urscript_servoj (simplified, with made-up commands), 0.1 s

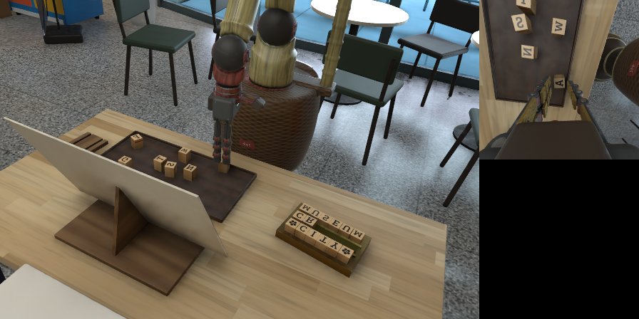R joints -6 0 40 103 0 37 86, 488 47 69, 0 0 -100, -99 -17 0, 37. Torso joints 177. Base. Camera 1265 405 668, -75 -30 -59, -42 90 7
servoj([-0.0984, 0.0049, 0.6986, 1.7993, 0.0075, 0.6390, 1.4959])
rq_move(183)
set_torso([0.177])
set_base([0.000, 0.000, 0.0000])

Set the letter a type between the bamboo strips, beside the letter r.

servoj([-0.0983, 0.0150, 0.7084, 1.7976, 0.0086, 0.6197, 1.4955])
